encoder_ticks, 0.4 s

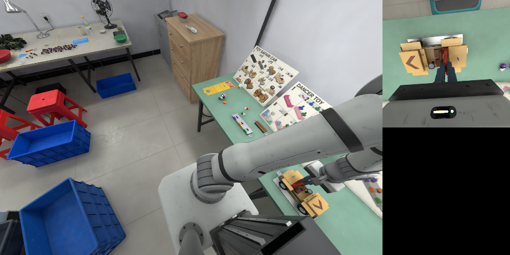R joints 114 30 119 0 31 156, -125 -420 119, 0 -1 -100, 100 0 0, 6. Torso joints 537. Base. Camera -12 120 757, 51 -24 -83, -42 -91 0
3343,2384,3398,2048,2404,3828,6,537,0,0,2048

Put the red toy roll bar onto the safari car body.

3343,2401,3400,2048,2386,3828,0,537,0,0,2048
